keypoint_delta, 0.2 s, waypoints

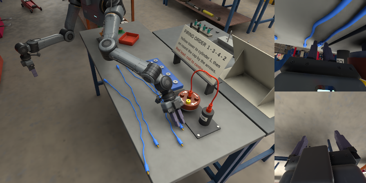R -824 880 1155, 0 100 0, -67 0 74, 94. L 205 731 549, 39 71 -59, 83 0 55, 22. Base. Camera 1553, 0 69 73, 100 0 0

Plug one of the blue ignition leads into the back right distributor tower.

R500500500 L501500499 B500500500
